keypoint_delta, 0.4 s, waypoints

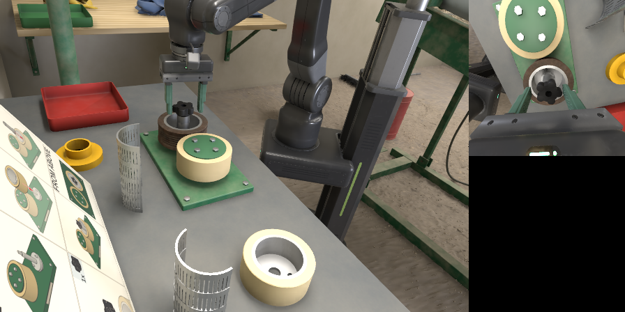R -75 375 745, 0 100 0, -94 0 -33, 63. Camera 494, 6 56 83, 99 -11 0

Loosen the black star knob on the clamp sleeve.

R499500498499501444501501556
